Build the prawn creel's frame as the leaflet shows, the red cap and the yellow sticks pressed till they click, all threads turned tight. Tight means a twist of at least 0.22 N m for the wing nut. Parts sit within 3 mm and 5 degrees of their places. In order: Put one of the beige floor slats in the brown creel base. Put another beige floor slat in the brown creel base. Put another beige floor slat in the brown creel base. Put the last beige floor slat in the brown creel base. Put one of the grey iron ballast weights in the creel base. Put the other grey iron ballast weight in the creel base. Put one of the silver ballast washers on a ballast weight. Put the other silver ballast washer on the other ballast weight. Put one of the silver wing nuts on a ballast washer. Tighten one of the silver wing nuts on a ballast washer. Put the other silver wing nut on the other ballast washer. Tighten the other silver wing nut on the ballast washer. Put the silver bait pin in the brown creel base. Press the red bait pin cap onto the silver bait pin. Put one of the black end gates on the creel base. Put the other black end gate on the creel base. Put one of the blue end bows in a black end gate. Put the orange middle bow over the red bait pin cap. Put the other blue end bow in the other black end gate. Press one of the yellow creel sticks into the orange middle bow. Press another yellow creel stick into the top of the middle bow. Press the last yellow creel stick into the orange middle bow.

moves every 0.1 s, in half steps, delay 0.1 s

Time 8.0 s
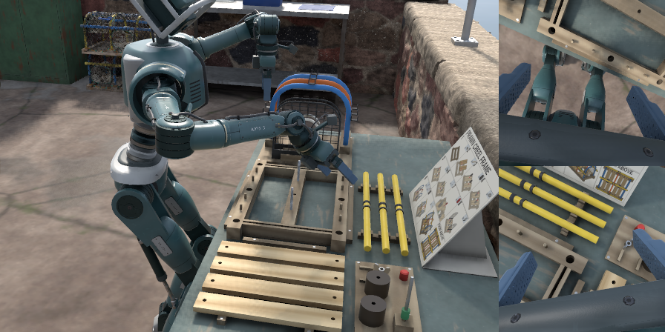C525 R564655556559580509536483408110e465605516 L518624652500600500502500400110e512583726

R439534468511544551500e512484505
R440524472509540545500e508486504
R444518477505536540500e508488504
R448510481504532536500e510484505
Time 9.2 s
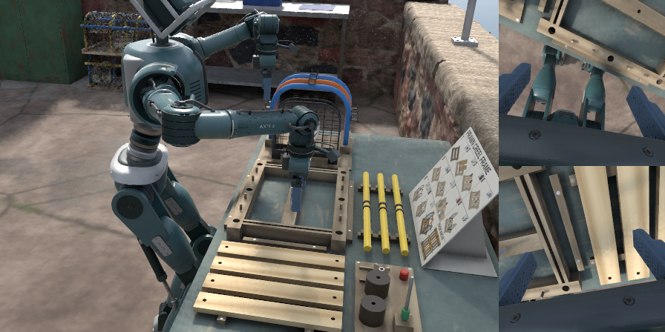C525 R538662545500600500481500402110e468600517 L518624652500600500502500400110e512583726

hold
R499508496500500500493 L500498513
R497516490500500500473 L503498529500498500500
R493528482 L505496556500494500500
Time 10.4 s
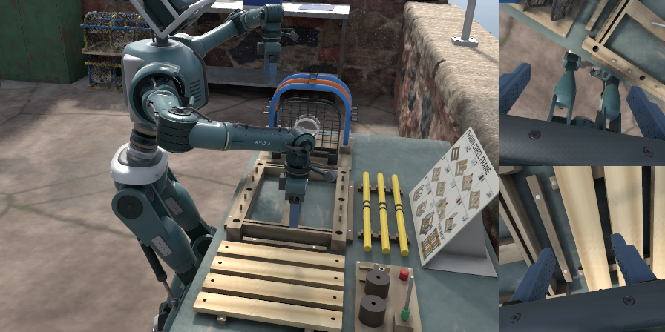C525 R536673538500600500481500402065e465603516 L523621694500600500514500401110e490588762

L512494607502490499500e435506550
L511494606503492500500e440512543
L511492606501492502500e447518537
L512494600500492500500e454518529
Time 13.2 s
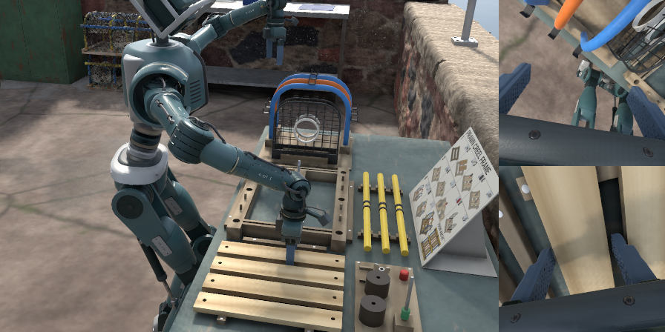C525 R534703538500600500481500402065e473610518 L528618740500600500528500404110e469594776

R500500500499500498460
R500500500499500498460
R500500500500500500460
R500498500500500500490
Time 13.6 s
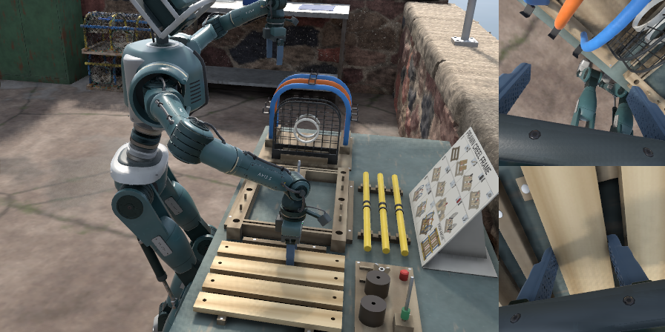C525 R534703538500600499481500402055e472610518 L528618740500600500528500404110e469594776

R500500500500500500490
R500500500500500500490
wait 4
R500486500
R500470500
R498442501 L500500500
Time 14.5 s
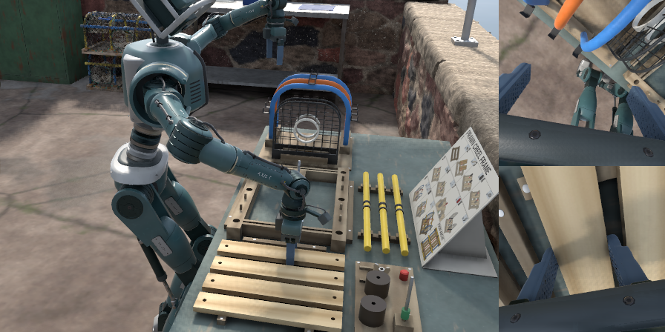C525 R534700538500600500481500402055e471610518 L528618740500600500528500404110e469594776

R500420503
R501402507
R501400517501500502500
R506412542
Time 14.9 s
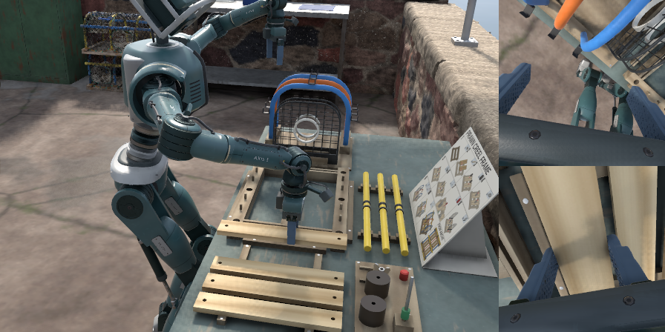C525 R535681540500600500481500402055e466607516 L528618740500600500528500404110e469594776

R513428565e527476511
R518454587
R519478599
R518494605
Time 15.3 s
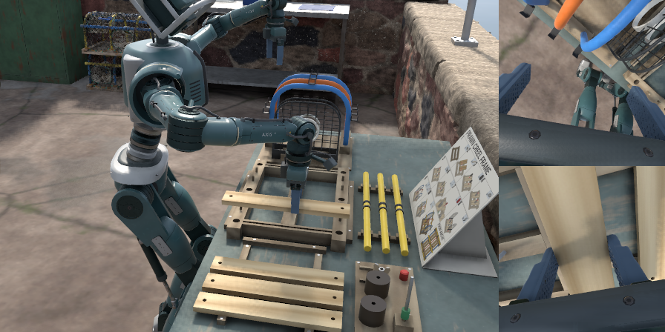C525 R538670557500600500481500402055e474602519 L528618740500600500528500404110e469594776

R518498605
R520498607e570482543
R520498607e575484552
R521496605e572484557
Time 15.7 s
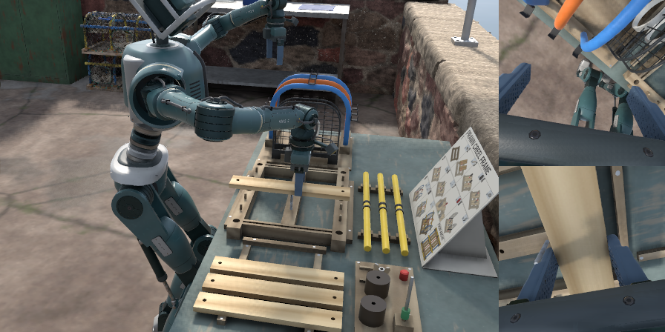C525 R542670580500600499481499402055e490599528 L528618740500600500528500404110e469594776

R520498604
R520498604
R520496607
R520496607500498500500
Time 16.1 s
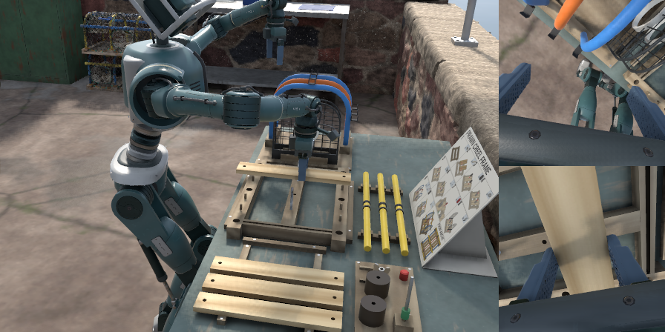C525 R547670605500600500481500402055e504598543 L528618740500600500528500404110e470595776

R520498607e557492586
R520498604
R520498604
R520498604
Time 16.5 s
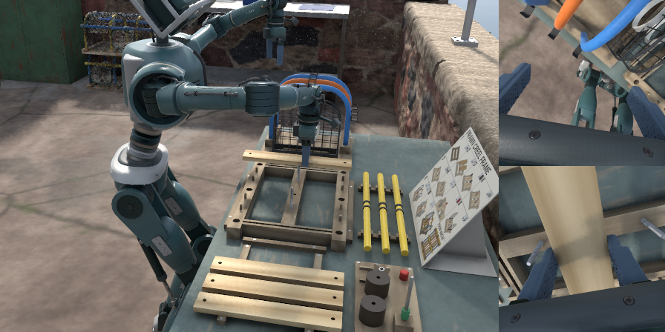C525 R551670625500600499482499402055e515597561 L528618740500600500528500404110e469594776

R520496604
R516498596e524502593
R514502585
R513518562
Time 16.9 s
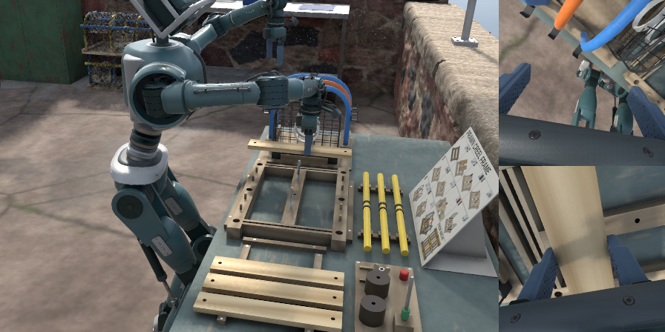C525 R555669646500600499482499402055e521599581 L528618740500600500528500404110e469594776

R510540539
R504558517
R501566504500500500500
R500564500
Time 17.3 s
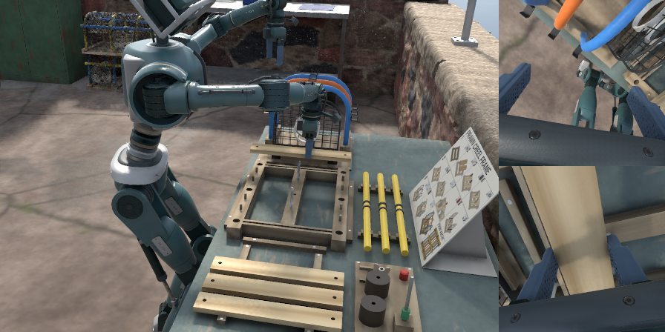C525 R556681651500600499482499402055e522606587 L528618740500600500528500404110e469594776

R502554499
R500538500
R499524498e500508503
R500510500e500500503
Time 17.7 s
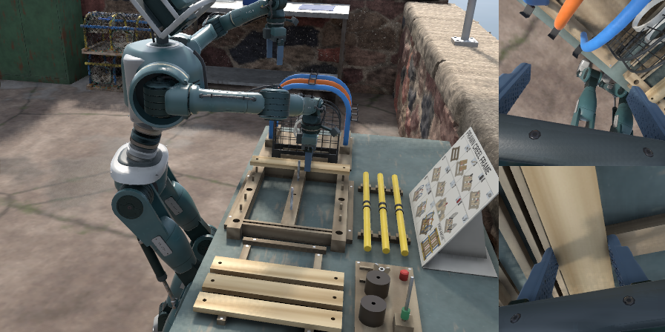C525 R556690651500600499482499402055e522611589 L528618740500600500528500404110e469594776

Re501498504
hold
hold
R499504493
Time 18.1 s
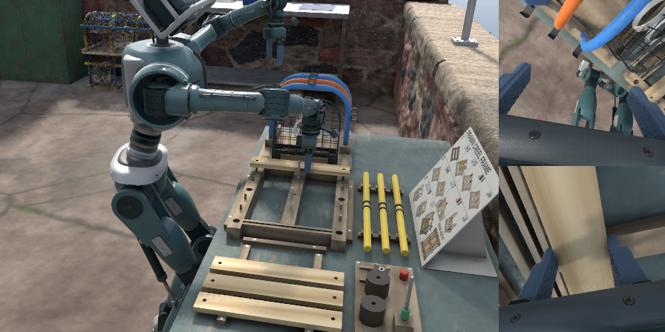C525 R556690651500600499482499402055e522611589 L528618740500600500528500404110e469594776

R498508488500502500500
R498514491
R499518498
R500520500
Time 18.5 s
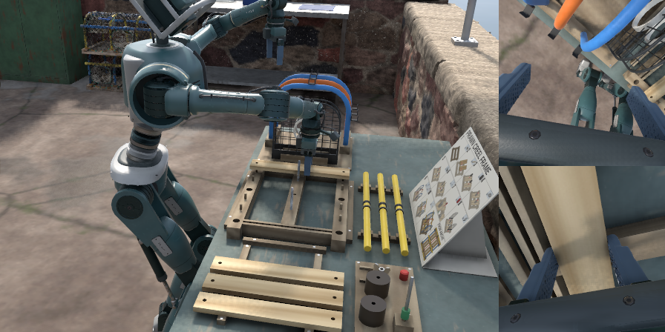C525 R556693650500600499481500402055e522612588 L528618740500600500528500404110e469594776

R500520500
R500516500
R500512500
R500506500
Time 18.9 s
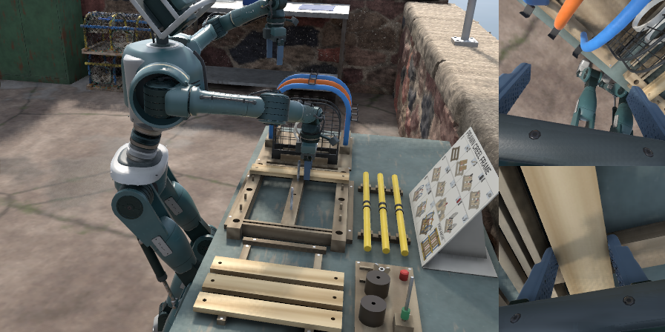C525 R556697650500600499481499402055e522614589 L528618740500600500528500404110e469594776

hold
hold
R500500500501500502510
R500500500501500502506
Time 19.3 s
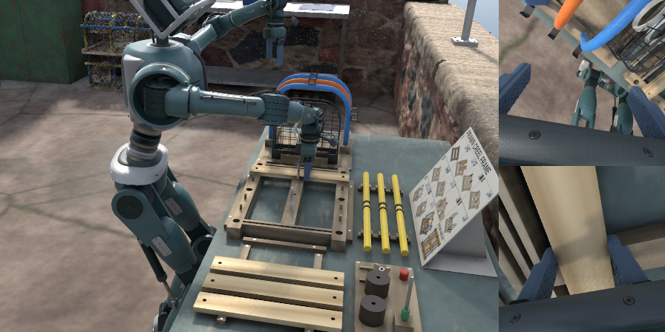C525 R556697650500600500481500402061e522615589 L528618740500600500528500404110e469594776

R500498500
R500488500
R499472498
R498452491
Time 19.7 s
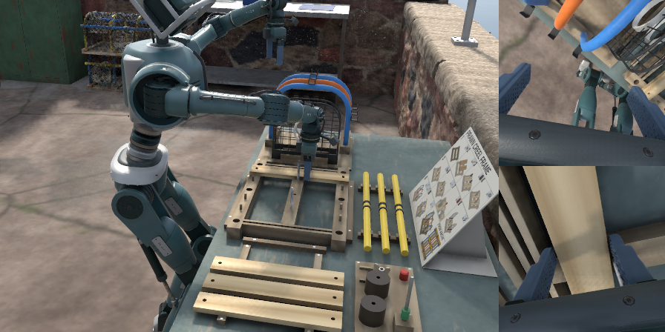C525 R556694650500600500481500402061e522613588 L528618740500600500528500404110e469594776

R496440483e499458474 Le500498500
R492450457
R487468429
R482482408
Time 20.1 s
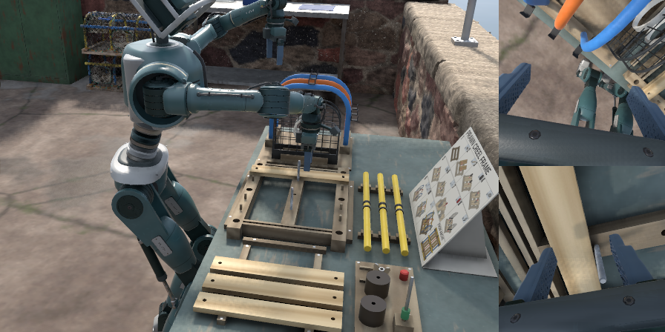C525 R554684641500600500481500402061e521606577 L528618740500600500528500404110e469594776

R480488399e475480406
R480492396e468482407
R480492396e463484413
R480492393
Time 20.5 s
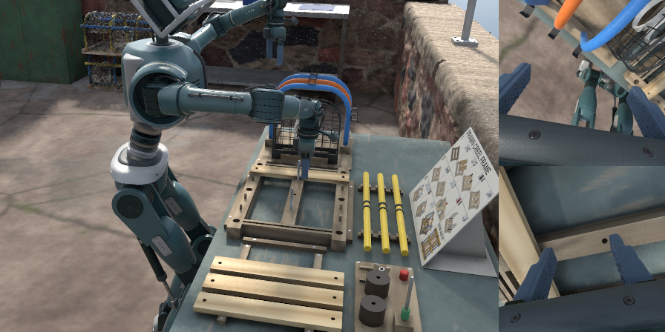C525 R550682619500600500481500402061e514602557 L528618740500600500528500404110e469594776

R480490393
R480492393
R480492396497500500503e442490429
R480490396
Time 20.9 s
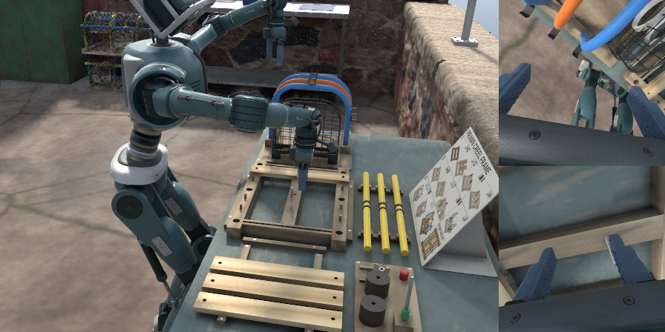C525 R546680596500600500481500402063e502601539 L528618740500600500528500404110e469594776

R479490395
R480492393
R480492393
R480492393e429502453
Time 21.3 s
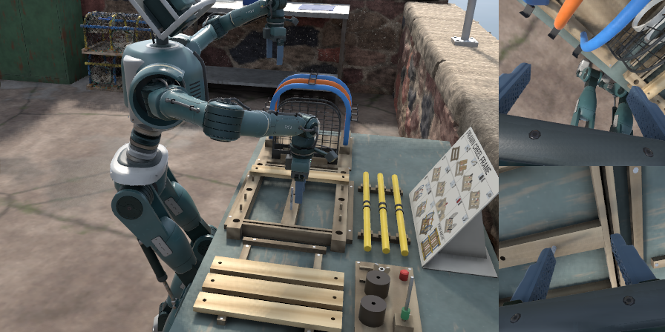C525 R541678573500600499481499402064e486602526 L528618740500600500528500404110e470595776

R480492396
R480490396500500500500
R479492395
R482492395
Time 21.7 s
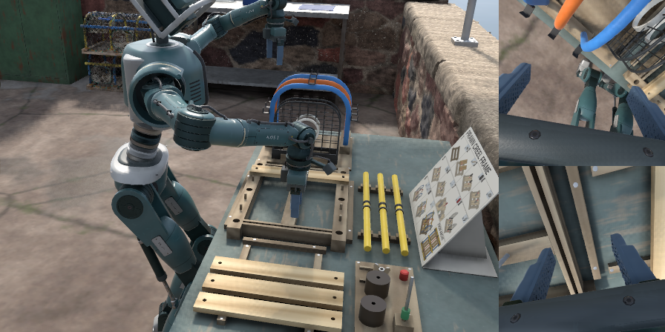C525 R537676550500600500481500402064e471604518 L528618740500600500528500404110e469594776

R482492395
R483492402
R482492411
R485492426
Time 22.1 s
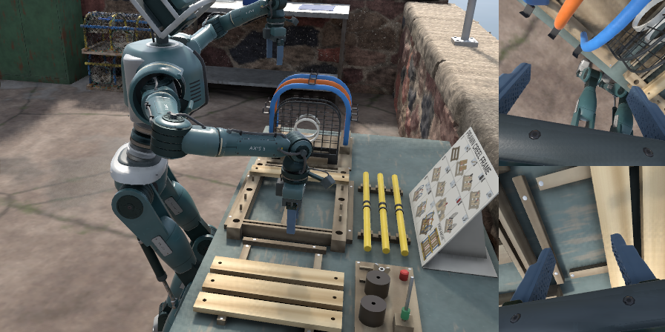C525 R533674529500600500481500402064e460607515 L528618740500600500528500404110e469594776

R488496442
R493498461
R498498476
hold
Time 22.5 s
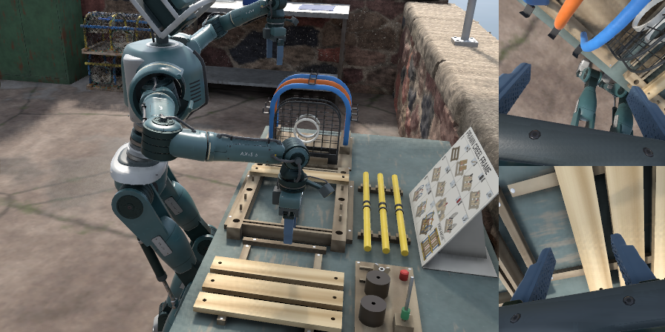C525 R531673520500600500481500402064e457607514 L528618740500600500528500404110e469594776

hold
R500500500
hold
R500502500
R500512500
R500526500500498500500
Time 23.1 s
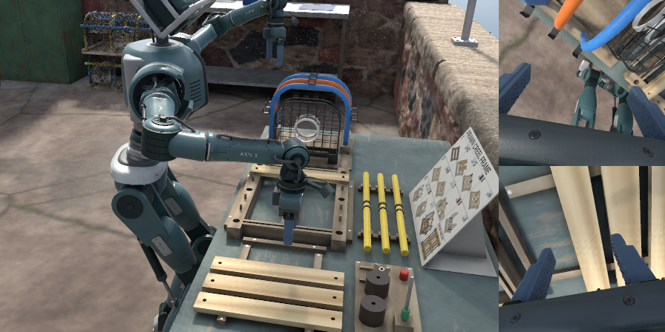C525 R531674519500600499481499402064e457607514 L528618740500600500528500404110e469594776

R500548500
R500568500
R500578500
R502576499e525500505 Le502500499
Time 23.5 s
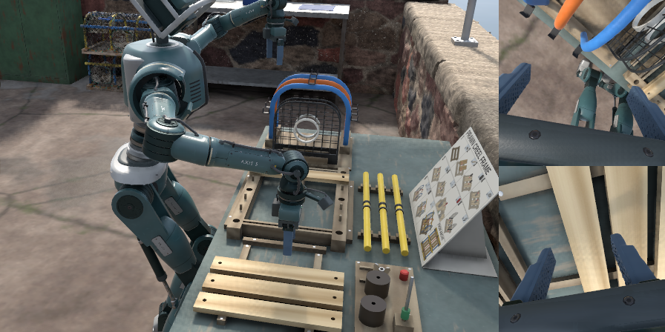C525 R531685519499600499482499402064e460609515 L528618740500600500528500404110e469594776

R502562499
R503546500
R498540501
R500534500
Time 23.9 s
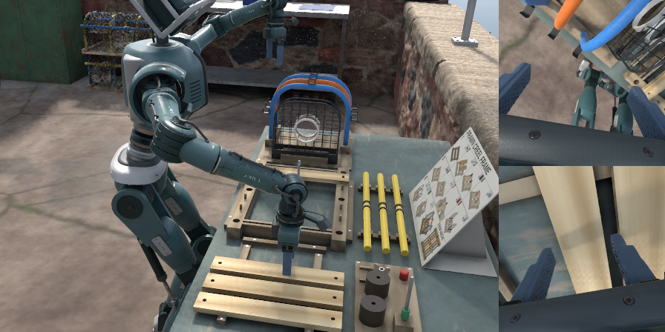C525 R531698519500600499482499402064e464609516 L528618740500600500528500404110e469594776

R500526500
R500518500
hold
R500502500
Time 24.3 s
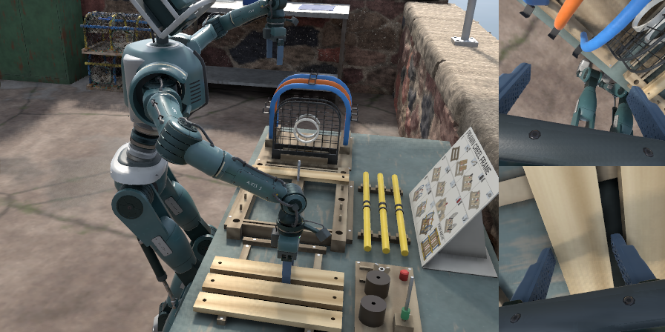C525 R531703519500600499482499402064e466610516 L528618740500600500528500404110e469594776

hold
R500500500500500500460
R500500500500500500460
R500500500500500500460
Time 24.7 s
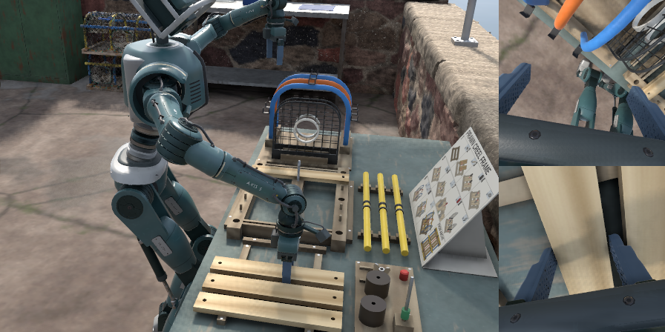C525 R531703519500600499482499402056e466610516 L528618740500600500528500404110e469594776

R500500500500500500490
R500500500500500500490
R500500500500500500490
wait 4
R500488500
R500472500
R500444500
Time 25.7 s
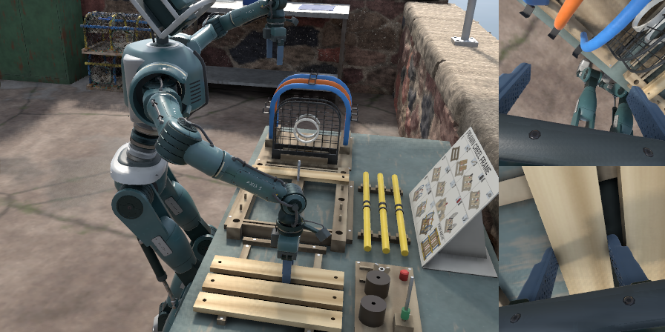C525 R531700519500600499482499402055e465609516 L528618740500600500528500404110e469594776

R500420503
R501404507
R503400516
R507410539
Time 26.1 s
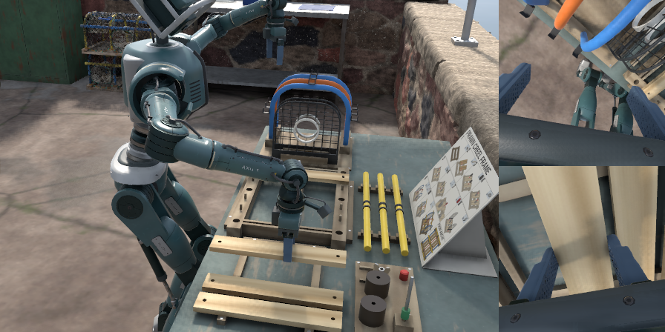C525 R531681521500600499482499402055e458608514 L528618740500600500528500404110e469594776

R510426565
R516454586
R519478599
R520492604
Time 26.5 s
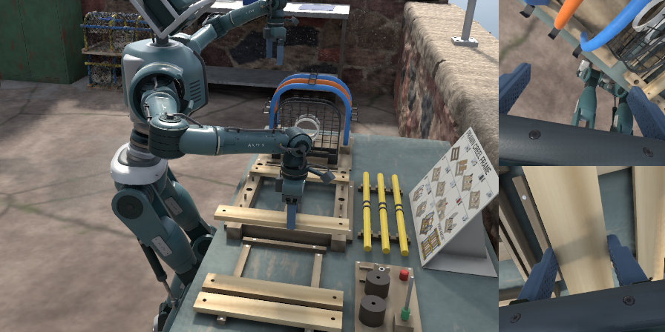C525 R534670538500600499482499402055e463606515 L528618740500600500528500404110e469594776

R520496604
R520498607
R518498605e567480530
R518498605
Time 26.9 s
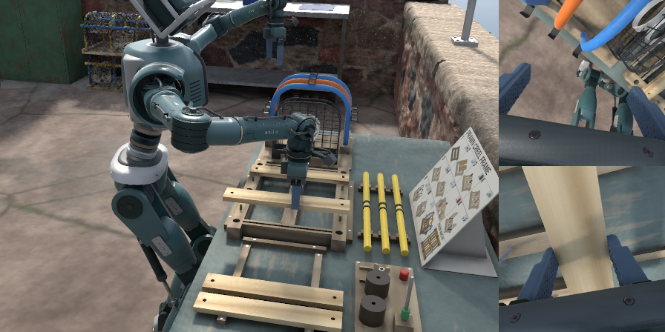C525 R539670561500600499482499402055e477603520 L528618740500600500528500404110e469594776

R520498604
R518498605501500502500
R521496605
R520498604e570490558
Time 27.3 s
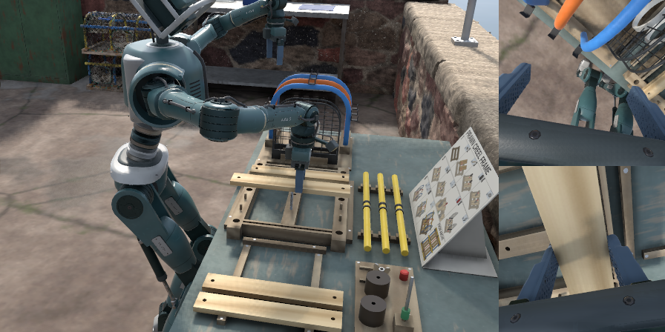C525 R543670583499600499482499402055e492600530 L528618740500600500528500404110e469594776

R520498604e566488562
R520498604e564492569
R518498605e559496573
R518496605e555498577
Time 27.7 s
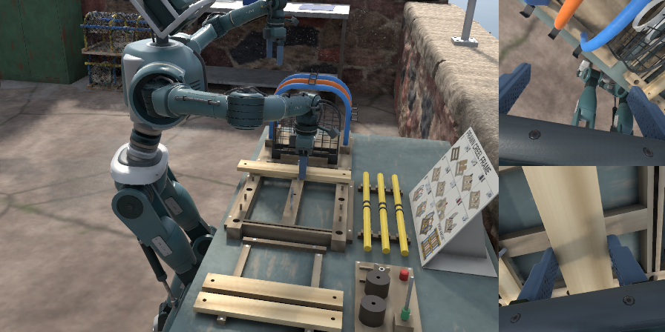C525 R547670606499600499482499402055e506599545 L528618740500600500528500404110e469594776

R519496602e549498579
R518498595e543498582
R516504584e533504569
R512520561e523514552
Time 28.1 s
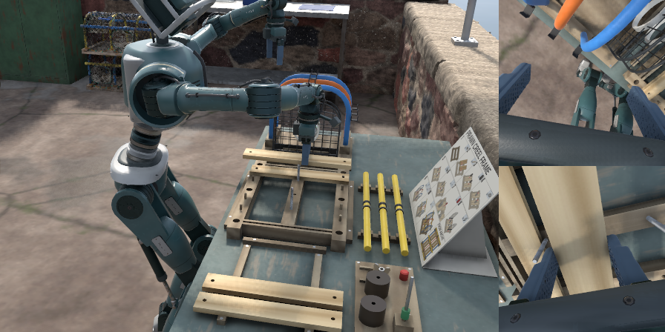C525 R551670626499600499482499402055e516599562 L528618740500600500528500404110e469594776

R508540538e515520537
R503558516e510530521
R501566504e505534509
R502562499e505532509
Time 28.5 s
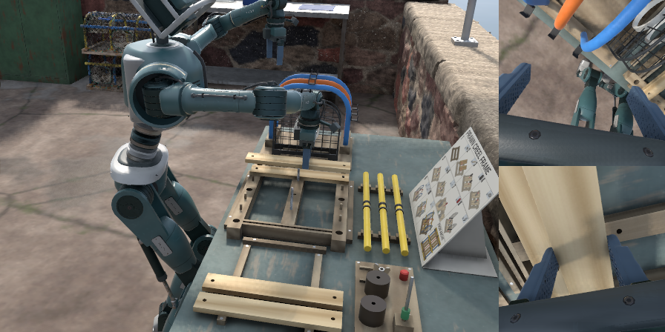C525 R552681632499600499482499402055e518605568 L528618740500600500528500404110e469594776

R502552499e504528507
R500538500e501520504
R500524500e501510504
R500508500500502500500e499502498
